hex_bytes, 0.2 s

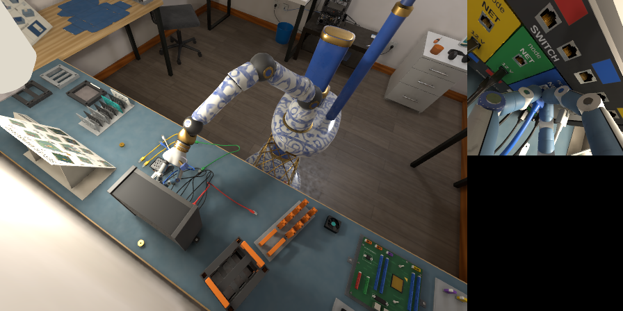R -224 774 340, -46 55 -70, -89 -35 31, 5, tips 0 -13 146, 5 2 143, -10 8 145. Base. Camera 953, 6 85 52, 100 -7 0

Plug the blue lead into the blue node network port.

7F68037DE800800800FFF80677384781A81E81977E887871800800800
